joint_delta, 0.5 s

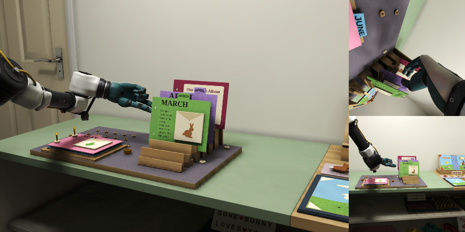R joints -1 33 73 -44 -60 6, 357 -646 149, -34 -92 -22, 93 -29 -21, 12, tips 15 34 124, 23 60 125, 6 60 125, -10 40 66, -21 39 59. Torso joints 432. Base. Camera -805 -976 400, 95 20 -23, 20 -98 -1

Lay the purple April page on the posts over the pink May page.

R511502469470512509502t500499501i500500500m500501501r500500500l500500501 B500500500
